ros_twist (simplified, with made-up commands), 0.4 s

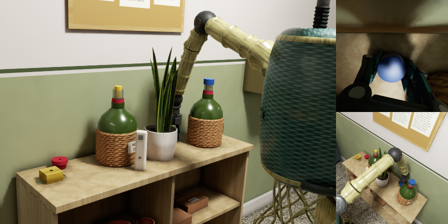R 499 -812 24, 1 0 -100, -88 -47 -1, 57. Camera 489 1202 667, 2 -97 -24, -100 -3 5

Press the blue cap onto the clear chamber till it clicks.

twist: {linear: {x: 0.000, y: -0.007, z: -0.005}, angular: {x: 0.00, y: 0.00, z: 0.00}}
gripper: {position: 0.048}
